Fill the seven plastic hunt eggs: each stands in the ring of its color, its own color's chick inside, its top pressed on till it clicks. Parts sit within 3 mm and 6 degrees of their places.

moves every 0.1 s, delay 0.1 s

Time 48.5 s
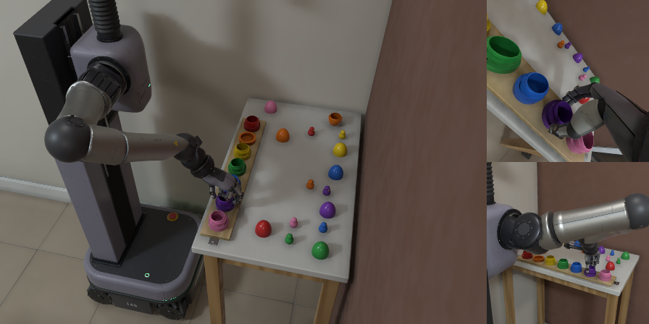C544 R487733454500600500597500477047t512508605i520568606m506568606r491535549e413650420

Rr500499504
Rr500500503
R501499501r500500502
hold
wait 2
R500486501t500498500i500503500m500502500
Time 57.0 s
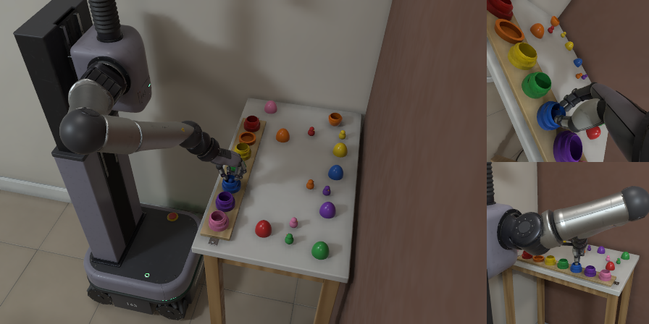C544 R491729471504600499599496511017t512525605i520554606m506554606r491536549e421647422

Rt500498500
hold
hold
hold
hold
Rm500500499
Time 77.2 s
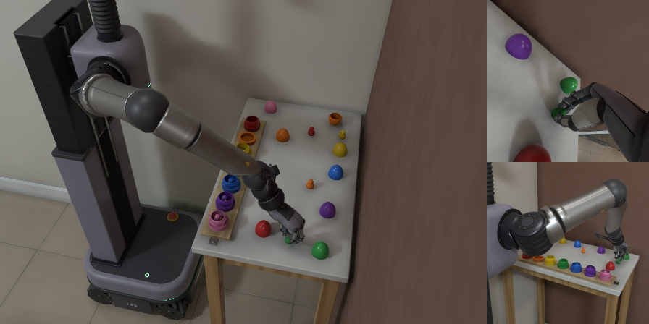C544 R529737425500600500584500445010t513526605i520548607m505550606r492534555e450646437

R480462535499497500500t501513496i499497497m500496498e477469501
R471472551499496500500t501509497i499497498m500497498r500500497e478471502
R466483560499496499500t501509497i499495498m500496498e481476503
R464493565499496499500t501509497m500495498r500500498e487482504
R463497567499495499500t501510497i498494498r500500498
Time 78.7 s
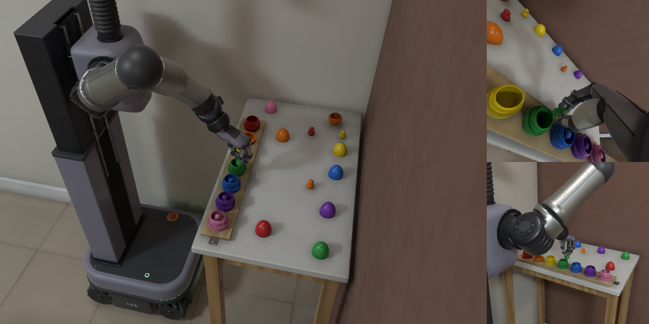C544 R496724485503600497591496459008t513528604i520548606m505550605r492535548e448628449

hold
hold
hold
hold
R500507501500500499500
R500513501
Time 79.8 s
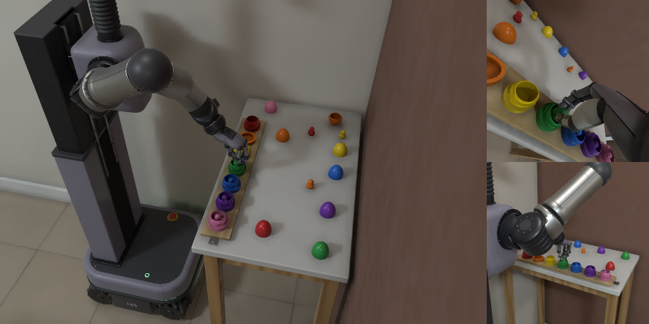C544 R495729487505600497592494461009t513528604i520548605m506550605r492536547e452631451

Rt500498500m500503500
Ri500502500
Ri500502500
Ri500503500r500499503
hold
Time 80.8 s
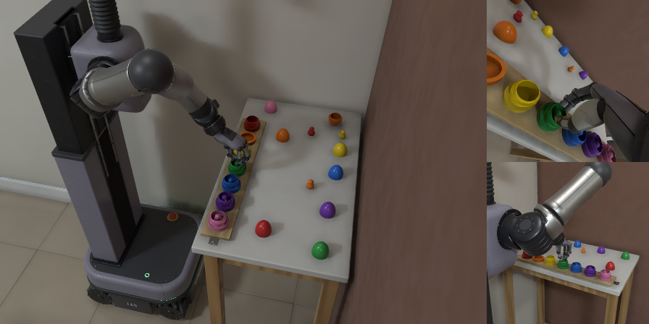C544 R495729487505600497592494461016t513525604i520554605m506554605r492534553e452631451

R504488504
R511479509t500497500i500503500m500503500
R527479521500498501500
R542486533500496501500i500502500
R555493542501494501500
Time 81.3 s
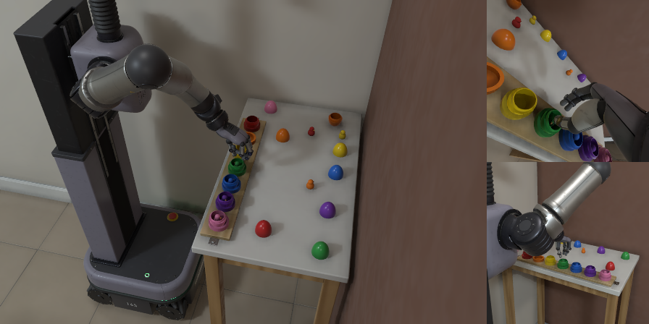C544 R498725489505600497592494461020t512523604i520556605m506556605r492533555e451628452

R560497546501493501500
R562499547501493501500
R561499548501493501500
R562499548501493501500e529526537
R562499548501493501500e528532536
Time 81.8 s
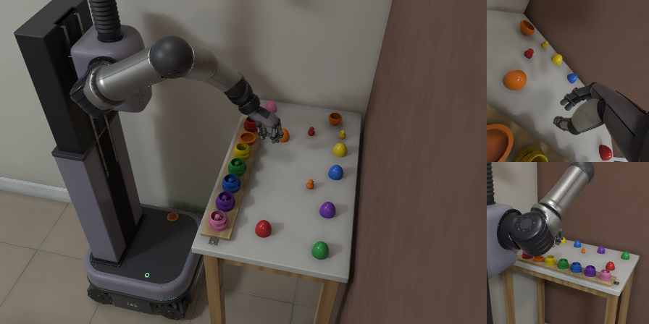C544 R521723506503600498595497469021t512522604i520557605m506557605r492533555e462632467

R562499547501493501500
R561500546501493501500
R555504542501493500500
R548509537501493500500
R535515527501493500500
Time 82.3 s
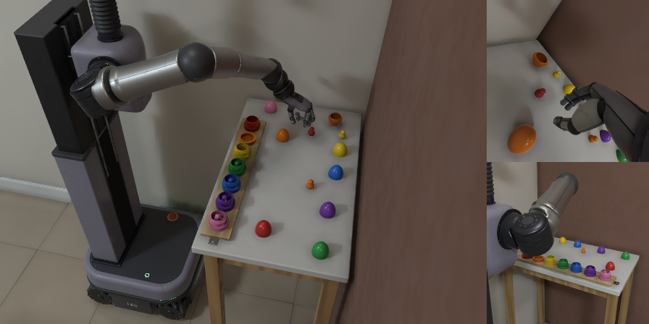C544 R545724524500600499597499478022t512522604i520557605m506557605r492533555e472646482

R523518517500493500500
R512515508500495500500
hold
hold
hold
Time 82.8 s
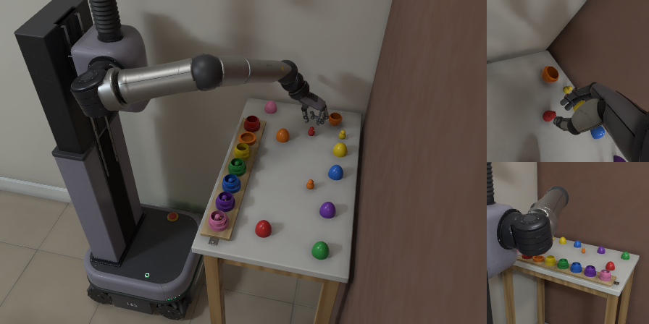C544 R555729531500600500599500485022t512522604i520557605m506557605r492533555e476658490

hold
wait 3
R498499500
hold
hold
hold
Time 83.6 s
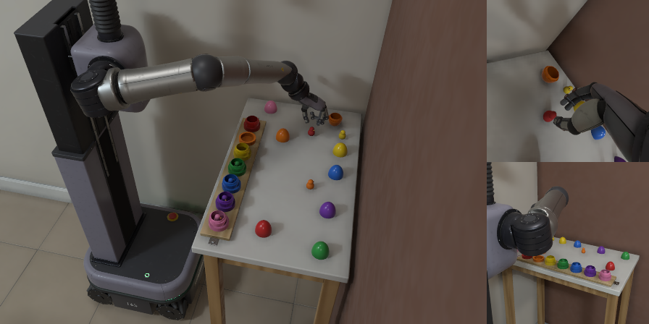C544 R554730531500600500599500486022t512522604i520557605m506557605r492533555e476658490

hold
R499510500
R499519500
R499523500
R500519501t500504500i500495500m500496500
R500512501t500505500m500495500e501511500
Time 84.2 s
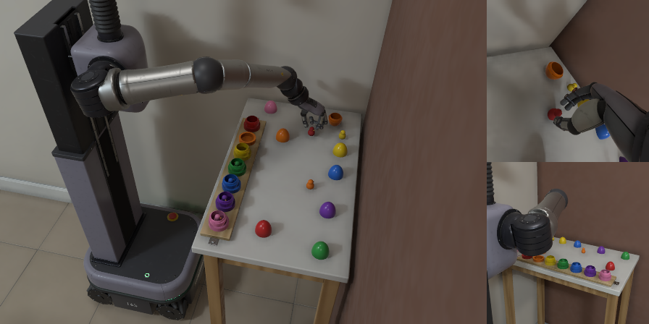C544 R554735531500600500599500486021t512522604i520557605m506557605r492533555e476660491

R499507501i500494500m500495500
R499503500t500504500i500494500m500495500
R499499500t500504500i500494500m500495500
R498486500t500499500m500497500
R493472501t500504499i499498499m500499499
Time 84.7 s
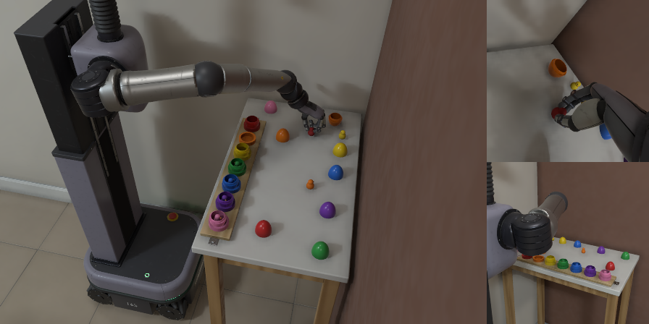C544 R554737531500600500599500486010t512527605i521549606m506550606r492533555e476663491

R478462503500497499500t501509497i499497498m499498498r500501498
R459462505500494499500t502513496i499496498m499497498r500500497e488449478
R440472507499492499500e484446476
R429484508499491499500t501511497i499494498m500495498r500500498e482451479
R424493509499491499500r500500498e481457484
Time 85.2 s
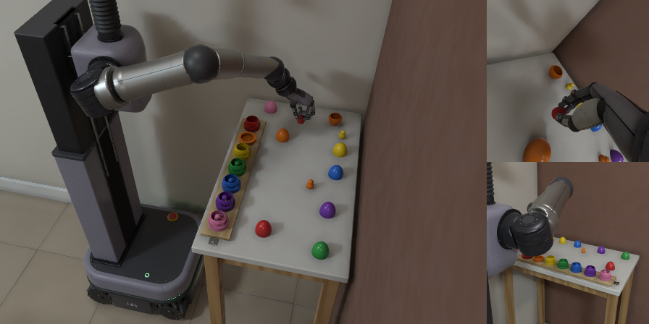C544 R542725533501600500600499491008t513529604i521549606m505550605r492533553e473649485

R423498509499490499500t501510497r500500498e482465488
R428499508499490499500r500500498e484472490
R435500507500490499500
R447500506500490499500r500500498
R459500505500491499500
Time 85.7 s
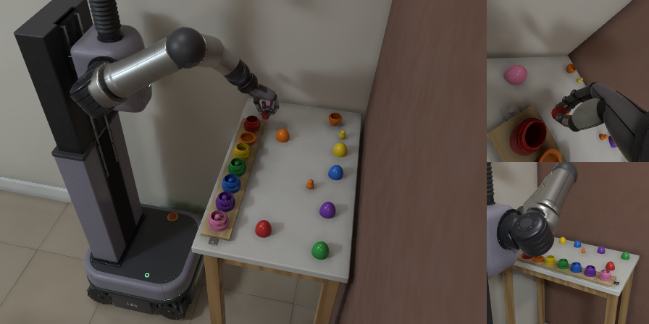C544 R515724536504600499600496505008t513529604i521549606m505550605r492534550e467635480

R475500503
R487500502i498493498r500501499
hold
R498499501500499501500
hold
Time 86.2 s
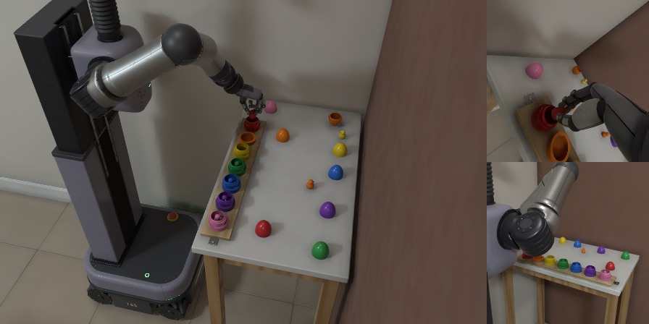C544 R506724537505600499599495511008t513529604i520549606m505550605r492535548e465632479

Rr500501499
hold
R500501500
R500507501
R500513501501500501500
R499515501
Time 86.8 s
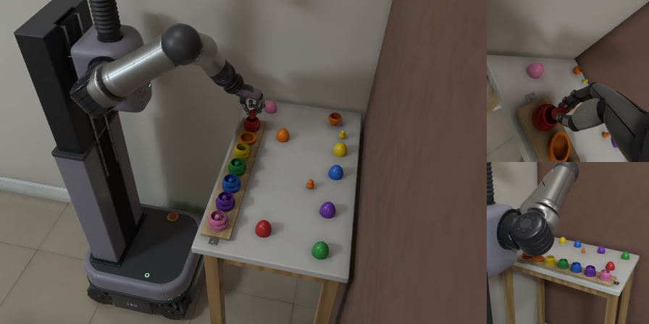C544 R506725537504600499599496512008t513529604i520549606m505550605r492536547e465632479

R499513500t501508498i499495498m500496499
R500509500t500503499i500498499m500499499
Rt500499500i500501500m500501500
Rt500498500i500502500m500502500
Rt500497500i500503500m500503500
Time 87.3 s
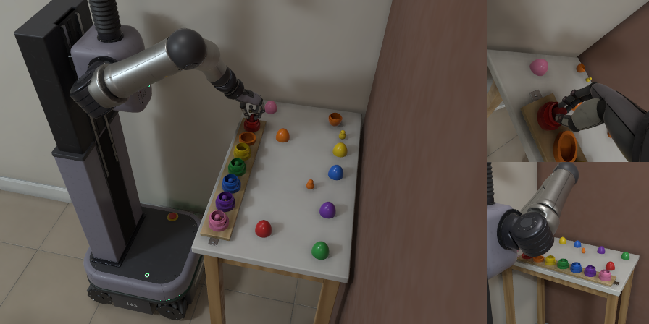C544 R506729537503600500599497512010t512527604i521549606m505551605r492536547e467636480

Rt500498500
Ri500502500
Ri499503500r500499504
Ri499502500r500498505
Rr500499506
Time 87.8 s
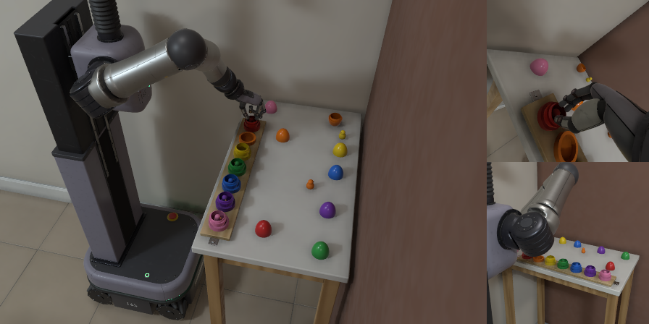C544 R506730537503600500599497512015t512525604i520553606m505553605r492535548e467636480

Rr500499505
Rr500500503
Rr500500502
hold
hold
R502491505
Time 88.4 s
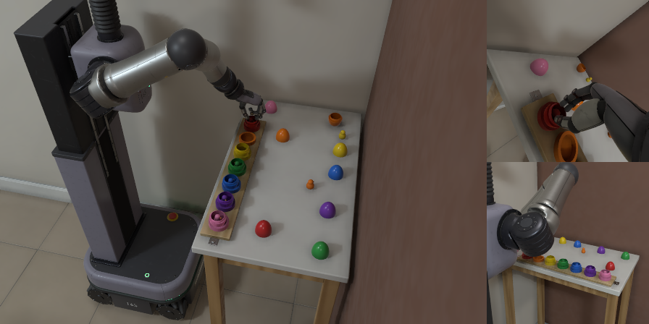C544 R506730537503600500599497512016t512525604i520554606m505554605r492534555e467636480

R506485511500499500500t500496500i500504500m500505500
R514485525500495500500t500487500i500512500m500513500
R522490538500490501500t500483500i500516500m500517500
R529495548500487501500
R532499552500485501500
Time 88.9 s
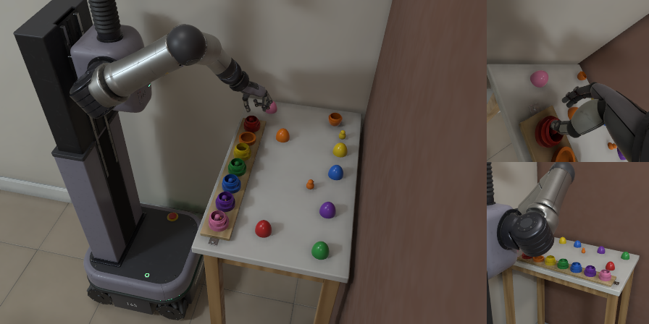C544 R511726545503600500598497518042t512512605i520567606m505567605r492534555e467635483

R530502549500484501500
R526504543500484501500
R520508532500484501500
R513512522500485501500
R507510512500489500500
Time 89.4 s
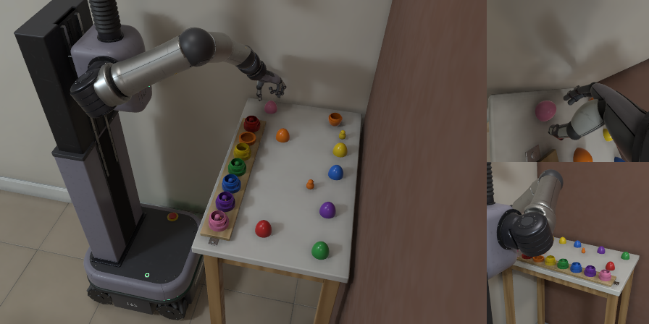C544 R522727561500600500593500538051t512507604i520571606m505571605r492534555e471643494

R503507505500493500500
Re503506498
hold
hold
hold
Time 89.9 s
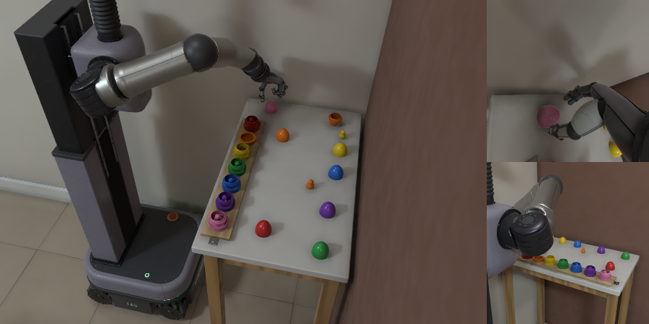C544 R523730563500600500589500545051t512507604i520571606m505571605r492534555e472647495

R499513501e503510500
R499526501t500502500i500499500m500498500e507523499
R498532501t501506500e508528499
R499527500t500504500i500497500m500497500
R499517500t500511500i500489500m500490500
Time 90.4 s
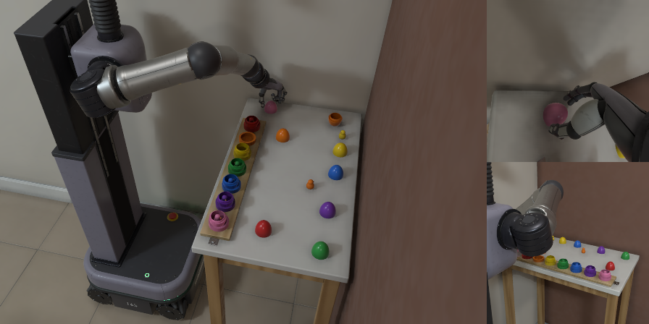C544 R523737564500600500589500545047t513510604i520570606m505570605r492534555e474652495

R499509500t500511500i500489500m500488500
Rt500510500i500489500m500488500
R499500500t501503499i500500499m500500499
R499488499t501509498i499498498m500499498r500500498
R500474494500501500500t501515497i499497498m500497498
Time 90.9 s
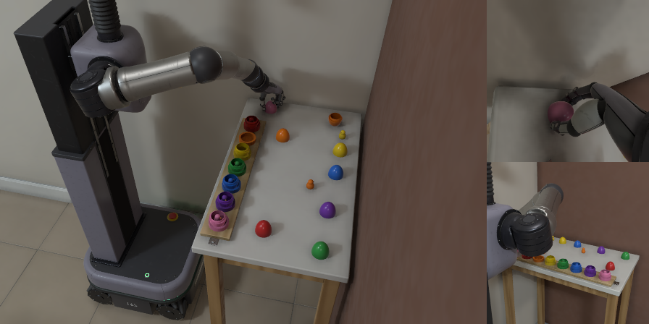C544 R523740564500600500589500545036t512515605i520563606m505563605r492534555e475656495

R501460479500505500500t501513498i499495499r500500497
R500457461500510501500t501513497i500492499m500493498
R499467443500514502500i500491499m500492498r500500498e490469455
R498480431500515502500t501513497r500500498
R496491425500516503500i499492499r500500498
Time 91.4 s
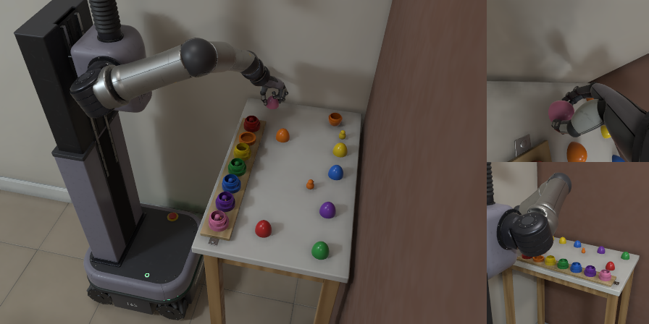C544 R523727551499600500593501536033t513517604i520562605m506563605r492534552e472645487

R494496423500516502500
R491498423500516502500r500500498e481487448
R489499423500516502500
R487500422500516502500
R484500423500516503500r500501498
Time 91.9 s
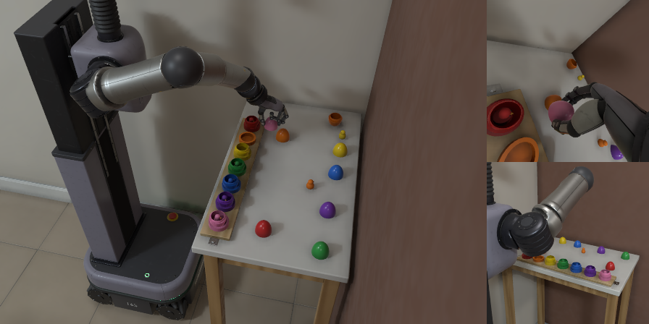C544 R520725521497600501599503515033t513517604i520562605m506563605r492534549e466639466

R481500424500516503500
R479499425499516503500
R476500426499516502500e461498453
R474499427499516502500r500501499e458501454
R472500428500516502500
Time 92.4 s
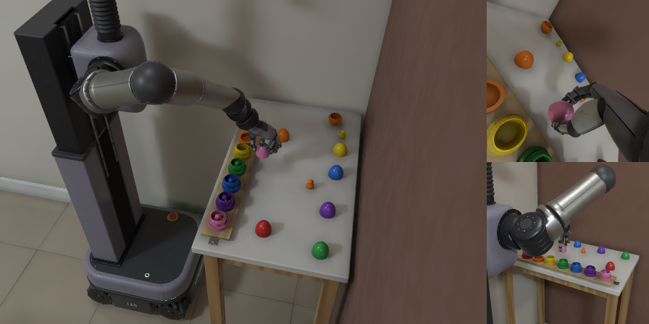C544 R513725491494600502600506493033t513517604i520562605m506563605r492535547e453636447

R470499428500516502500
R467500430500516502500
R465500431500516503500
R462500432500516503500
R461500434500516503500
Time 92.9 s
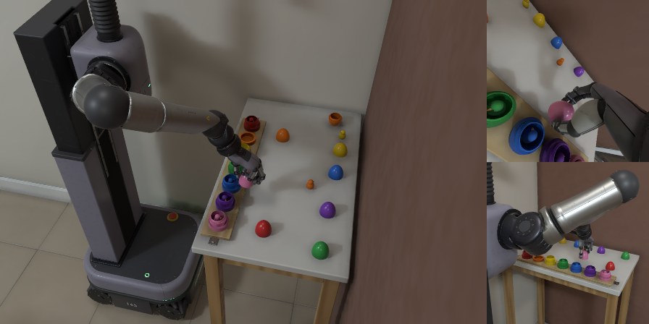C544 R500725462493600504596508472033t513517604i520562605m506563605r492536547e433638430

R462500440499516503500
R465500449499516503500e445523482
R471500460499515503500
R478500470500515502500
R486500481500511502500
